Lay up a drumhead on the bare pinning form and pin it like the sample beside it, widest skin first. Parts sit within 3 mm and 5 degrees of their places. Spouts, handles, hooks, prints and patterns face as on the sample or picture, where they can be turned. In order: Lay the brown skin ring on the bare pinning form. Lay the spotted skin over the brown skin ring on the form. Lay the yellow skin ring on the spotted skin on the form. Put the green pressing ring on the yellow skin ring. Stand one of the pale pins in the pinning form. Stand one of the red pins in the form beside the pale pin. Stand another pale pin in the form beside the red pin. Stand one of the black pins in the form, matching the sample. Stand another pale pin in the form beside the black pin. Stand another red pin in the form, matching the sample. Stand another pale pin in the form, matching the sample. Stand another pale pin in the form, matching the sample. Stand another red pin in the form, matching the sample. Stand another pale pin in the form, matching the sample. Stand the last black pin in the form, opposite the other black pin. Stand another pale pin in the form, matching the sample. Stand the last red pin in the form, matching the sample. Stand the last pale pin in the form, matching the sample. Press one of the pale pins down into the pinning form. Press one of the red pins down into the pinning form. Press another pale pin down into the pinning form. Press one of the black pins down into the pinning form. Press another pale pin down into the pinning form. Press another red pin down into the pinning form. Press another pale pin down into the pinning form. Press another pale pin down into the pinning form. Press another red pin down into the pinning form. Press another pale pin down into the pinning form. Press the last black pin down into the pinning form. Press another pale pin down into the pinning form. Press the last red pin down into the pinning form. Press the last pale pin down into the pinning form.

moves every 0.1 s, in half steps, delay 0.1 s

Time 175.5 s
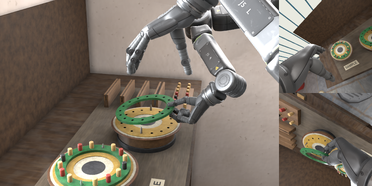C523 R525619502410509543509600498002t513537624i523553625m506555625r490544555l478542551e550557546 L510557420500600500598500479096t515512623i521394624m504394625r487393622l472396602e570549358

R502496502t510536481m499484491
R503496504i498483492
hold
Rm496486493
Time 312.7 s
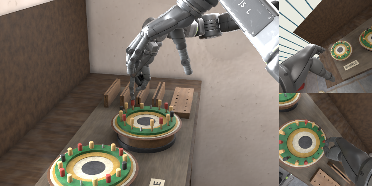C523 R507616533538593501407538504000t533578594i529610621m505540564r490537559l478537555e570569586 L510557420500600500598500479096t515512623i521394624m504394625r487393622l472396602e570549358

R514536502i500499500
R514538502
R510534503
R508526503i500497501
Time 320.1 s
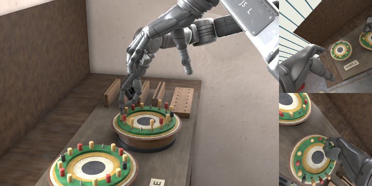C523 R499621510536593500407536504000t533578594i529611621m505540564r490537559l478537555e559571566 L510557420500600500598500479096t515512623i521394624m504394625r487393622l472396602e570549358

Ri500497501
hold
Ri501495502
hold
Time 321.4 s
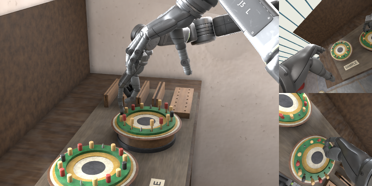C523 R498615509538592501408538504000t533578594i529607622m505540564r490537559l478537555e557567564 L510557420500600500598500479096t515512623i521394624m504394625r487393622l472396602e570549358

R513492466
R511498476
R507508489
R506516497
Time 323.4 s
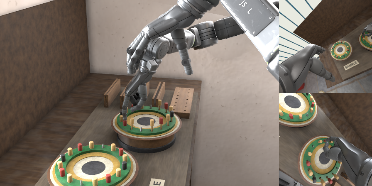C523 R502621502534594500406534504000t533578594i529614620m505540564r490537559l478537555e559572563 L510557420500600500598500479096t515512623i521394624m504394625r487393622l472396602e570549358

R492484503i499487504
R496474501
R504462497i500503499
R514464488i500507498e492480497
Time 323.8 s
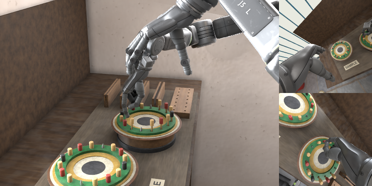C523 R501617502538592501408538504000t533578594i528602624m505540564r490537559l478537555e557570561 L510557420500600500598500479096t515512623i521394624m504394625r487393622l472396602e570549358

R525474476i500508498
R529486474
R525494476
R516504486
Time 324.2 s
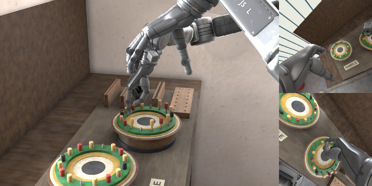C523 R506613497538592501408538504000t533578594i528610621m505540564r490537559l478537555e556568560 L510557420500600500598500479096t515512623i521394624m504394625r487393622l472396602e570549358

R509514495
R506520501
R508522503
R510526503
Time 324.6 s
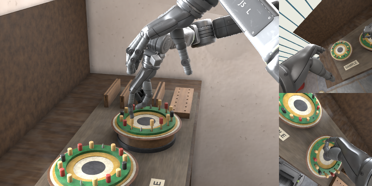C523 R507617496538593501407538504000t533578594i528610621m505540564r490537559l478537555e557570560 L510557420500600500598500479096t515512623i521394624m504394625r487393622l472396602e570549358

R513532504
R513536504i501499500
R508536503i501498500
R506530503
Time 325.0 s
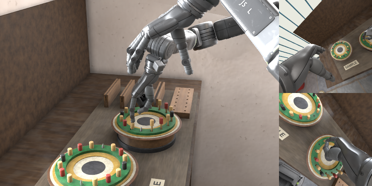C523 R508621496536593500407536504000t533578594i528612620m505540564r490537559l478537555e558573561 L510557420500600500598500479096t515512623i521394624m504394625r487393622l472396602e570549358

hold
hold
hold
R503512504i502496502
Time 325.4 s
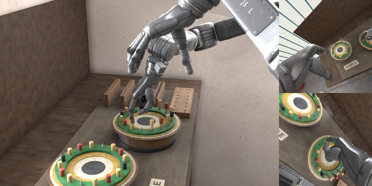C523 R508621496534594500406534504000t533578594i528612620m505540564r490537559l478537555e559573561 L511557420500600500598500479096t515512623i521394624m504394625r487393622l472396602e570549358

R496502503i502497502
R494490503i502496502
R494480501i501497502
R502474500i500498501
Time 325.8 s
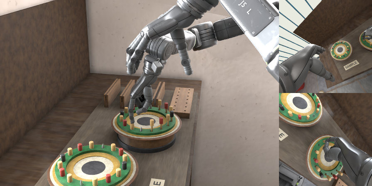C523 R507620496538593501407537504000t533578594i530608622m505540564r490537559l478537555e557572560 L510557420500600500598500479096t515512623i521394624m504394625r487393622l472396602e570549358

R512472500i499501500
R534468497i499502499
R552466493e500490514
R565478489
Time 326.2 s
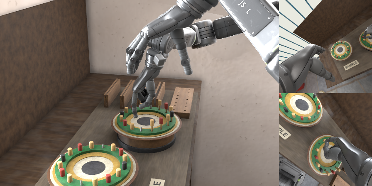C523 R513614495538592501408538504000t533578594i529609622m505540564r490537559l478537555e557570562 L510557420500600500598500479096t515512623i521394624m504394625r487393622l472396602e570549358

R567492489
R551502491
R530506496
R512514500
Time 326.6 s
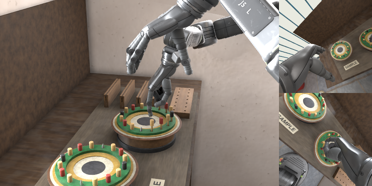C523 R523613493538592501408538504000t533578594i529610622m505540564r490537559l478537555e559572564 L510557420500600500598500479096t515512623i521394624m504394625r487393622l472396602e570549358

R504518501
R506520501
R510522501
R514530500
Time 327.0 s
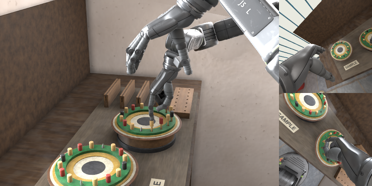C523 R524617493537593500407537504000t533578594i529611621m505540564r490537559l478537555e560574564 L510557420500600500598500479096t515512623i521394624m504394625r487393622l472396602e570549358

R514536500
R512538502
R508534503i500498501
R506526503
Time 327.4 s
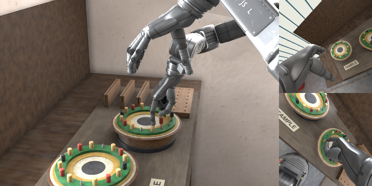C523 R525621492535594500406535504000t533578594i528611621m505540564r490537559l478537555e561577565 L511557420500600500598500479096t515512623i521394624m504394625r487393622l472396602e570549358

Ri501497501
R506522503
hold
Ri502496501
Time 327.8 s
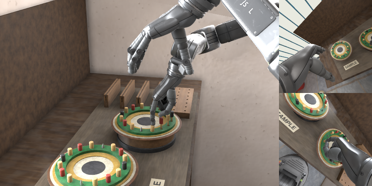C523 R525621492533594500406533504000t533578594i528611621m505540564r490537559l478537555e561577565 L511557420500600500598500479096t515512623i521394624m504394625r487393622l472396602e570549358

R505516503
R499506504
R494496503i502496502
R494484501i501496502
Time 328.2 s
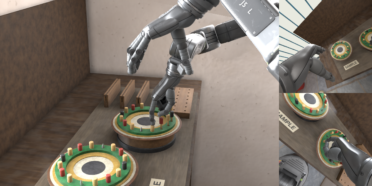C523 R524621493536593500407536504000t533578594i529609621m505540564r490537559l478537555e561576564 L510557420500600500598500479096t515512623i521394624m504394625r487393622l472396602e570549358

R498474502
R505464505i499501500
R518464512i499503499e495480511
R533472518
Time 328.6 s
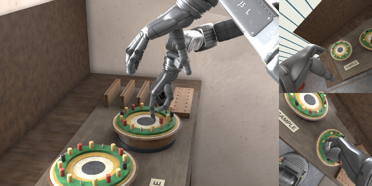C523 R525615493538592501408538504000t533578594i529608622m505540564r490537559l478537555e560573565 L510557420500600500598500479096t515512623i521394624m504394625r487393622l472396602e570549358

R537486519
R530496516
R520504511
R511512507
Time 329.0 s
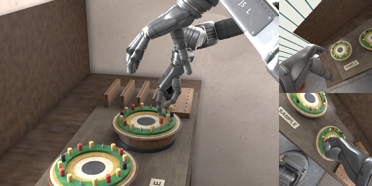C523 R530614496538592501408538504000t533578594i529609622m505540564r490537559l478537555e562574569 L510557420500600500598500479096t515512623i521394624m504394625r487393622l472396602e570549358

R506520501
R510522497
R514526496
R516532498
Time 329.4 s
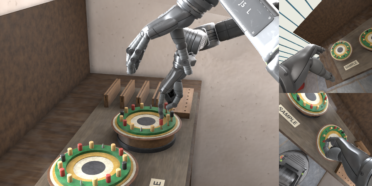C523 R532617496537593500407537504000t533578594i529611621m505540564r490537559l478537555e563576569 L510557420500600500598500479096t515512623i521394624m504394625r487393622l472396602e570549358

R514536500
R510538503
R506530503
R508524503
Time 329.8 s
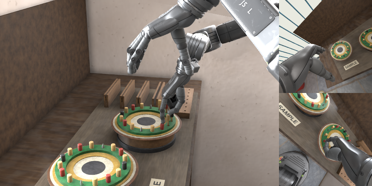C523 R532621496535594500406535504000t533578594i528611621m505540564r490537559l478537555e564578570 L511557420500600500598500479096t515512623i521394624m504394625r487393622l472396602e570549358

hold
Ri501498501
Ri502497501
R506520503i502496501
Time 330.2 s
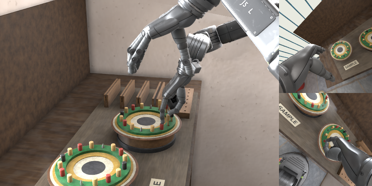C523 R533621496533594500406533504000t533578594i528612621m505540564r490537559l478537555e564578570 L511557420500600500598500479096t515512623i521394624m504394625r487393622l472396602e570549358

hold
R500510502i502496502
R496500503i502496502
R494490503i502496502
R496480503
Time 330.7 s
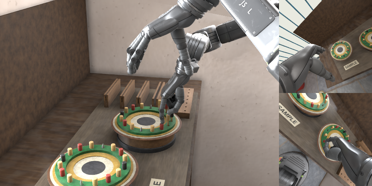C523 R532621496537593501407536504000t533578594i530609622m505540564r490537559l478537555e564578569 L510557420500600500598500479096t515512623i521394624m504394625r487393622l472396602e570549358

R501468504i500499500
R508462511i499502499
R519468524
R527480533i499502499
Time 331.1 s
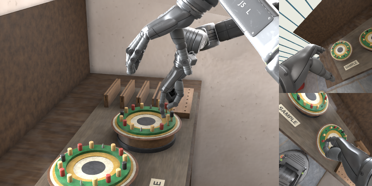C523 R533614498538592501408538504000t533578594i529609622m505540564r490537559l478537555e563575571 L510557420500600500598500479096t515512623i521394624m504394625r487393622l472396602e570549358

R527492533e514492530
R519502524
R510510513
R507518505
